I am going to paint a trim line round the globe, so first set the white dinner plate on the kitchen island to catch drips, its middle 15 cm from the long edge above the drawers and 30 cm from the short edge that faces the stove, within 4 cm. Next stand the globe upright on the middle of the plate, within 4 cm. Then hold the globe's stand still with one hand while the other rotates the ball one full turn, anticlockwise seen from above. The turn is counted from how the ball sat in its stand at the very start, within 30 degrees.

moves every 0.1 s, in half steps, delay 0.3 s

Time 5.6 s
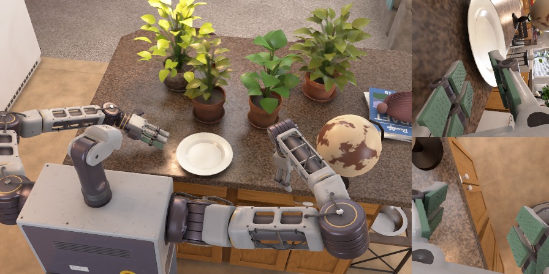C546 R575786479528596504436522426089e577707380 L459816547589541479540409491034e335754499

hold
L497498499
hold
hold
L501500497500500496500
L502504496498500489500
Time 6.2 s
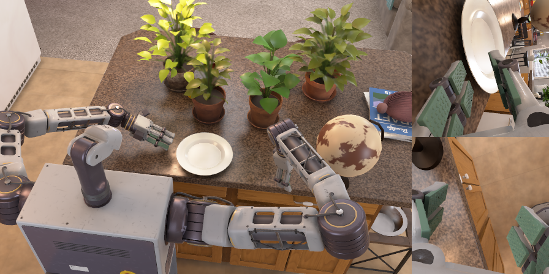C546 R575786479529596505436523427089e577707380 L463816547589541480540409491034e338755501

L502508496497500488500
L502506499497500488500
L502506499497500488500
L503506498497500488500
L503508498497500488500
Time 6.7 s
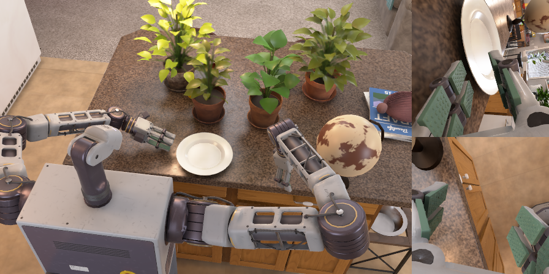C546 R575786479529596505436523427089e577707380 L464818546592534479533406492034e338759500

L501508497497500488500
L502506499498498489500
L501506497498498492500
L499508498
L499508498
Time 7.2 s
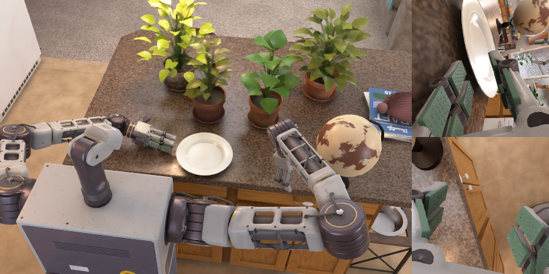C546 R575786479528596505436522427089e577707380 L465820546595523478523403495034e340768498

L499508498
L498510497
L498496497
hold
hold
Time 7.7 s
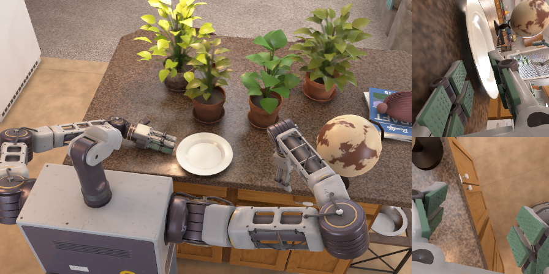C546 R575786479529596505436523427089e577707380 L466822547595520478520402496032e341771497

hold
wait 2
L505496497
L513496495
L525496492
L533496489
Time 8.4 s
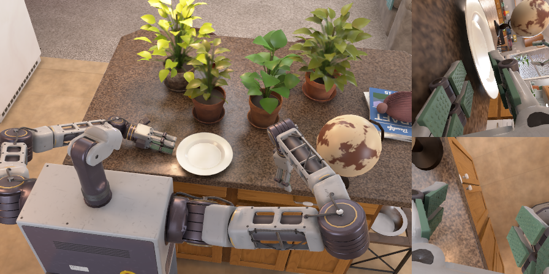C546 R575786479529596505436523427089e577707380 L466822546595521479520402496034e341771497

L539496488
L538496489
L527496491
L518496494502500499466
hold
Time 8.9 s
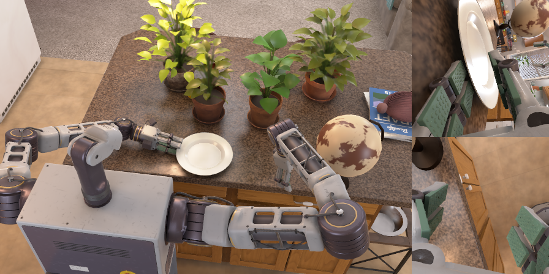C546 R575786479529596504436522427089e577707380 L473822545595521478520402496034e346772499

L501496497500500500500
L499494498
hold
hold
hold
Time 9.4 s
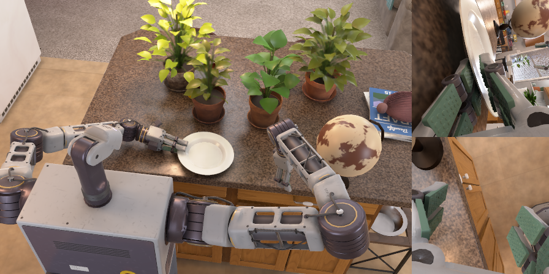C546 R575786479529596504436522426089e577707380 L478823544595521478521402496006e349772499

L496492498
L498490497
L498484497
L498478497
L496472498
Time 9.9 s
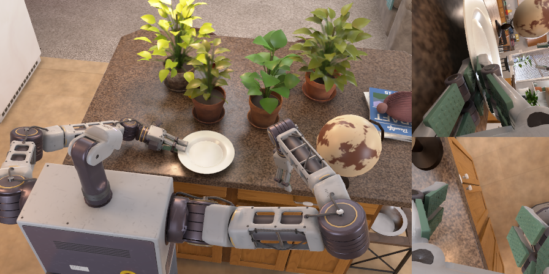C546 R575786479528596504436522427089e577707380 L478822544595523478522403495005e349771500

L497468499
L497476499499500494500
hold
hold
L497492499500500496500
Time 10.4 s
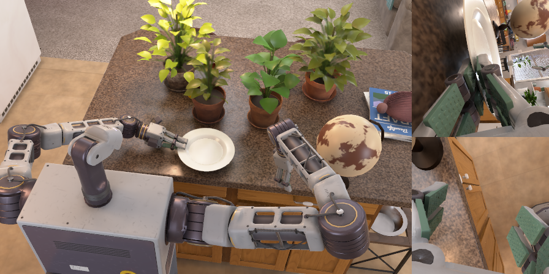C546 R575786479528596504436522427089e577707380 L478817544595523478522403495005e347769500

R499498498500498500497 L496492498
R499512503499494494500 L487494498
R501530509496486489494 L477494500500498496500
R506548518493478481500 L459494506500494496500
R512558528491474473496 L442494509500492496500
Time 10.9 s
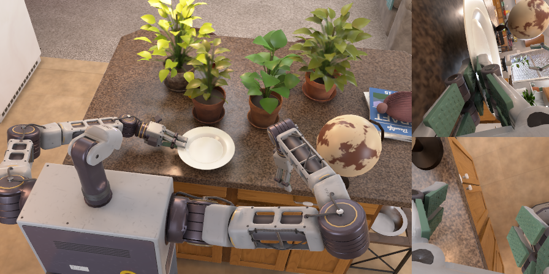C546 R576787480529596505437523426086e578708381 L478816544595521478521402496005e346769500

R515562533489472467500 L423496511500492496500e447490481
R518558534490470464500 L414496512500490496500e443486478
R519550528490470460497 L404494515501488497500e438492470
R519538524492470456500 L398494512499490498500e436496464
R517524518491470454500 L394494514498488497500e436494459
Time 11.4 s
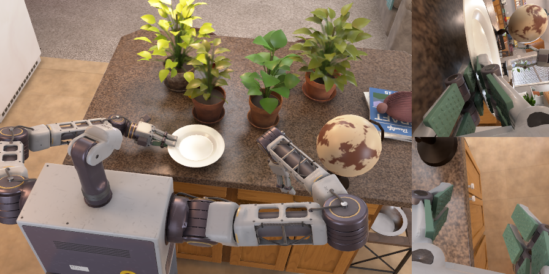C546 R578800486546589505457527414079e583719391 L466817546596521484521402497005e336768496

R517510513488472453500 L396494513500488496500e443496459
R520500514487476454500 L398496517501488497500e448492459
R525496518484480454500 L403498516501490497500e457494463
R530494524482486450500 L416502511500492496500e466500467
R535494528484496449500 L431506509500492496500e476502475
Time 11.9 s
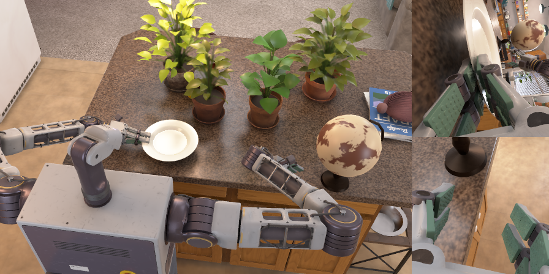C546 R584811492574566514494527404076e586742399 L439816550598521495521402499005e318764486

R531498528486502453500 L449508507501494497500e485504483
R524498528486506457500 L465508504e495508491
R514496524490508464500 L480504502e501506497
R504496519494506474500 L490502499e504510500
R499494510495504484500 L496498498
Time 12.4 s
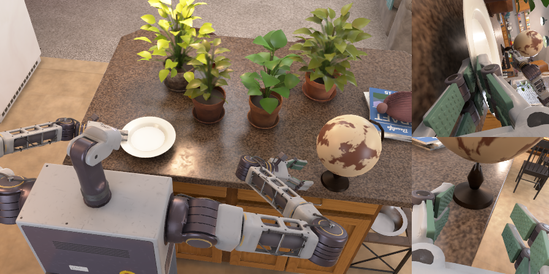C546 R592811499594531514512509401076e582766404 L417819554598522503522402501005e308762478

hold
hold
hold
hold
L499494498
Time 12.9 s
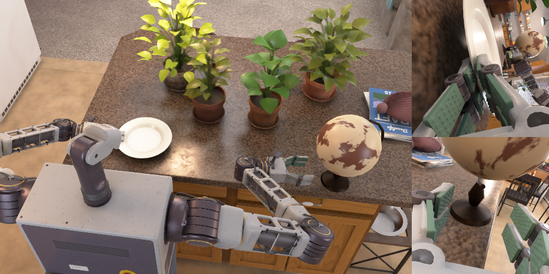C546 R594811504599512507508500400076e578776411 L415820554598522503522402501005e308763477

R500496496
R501494495
L501494497
hold
hold
hold
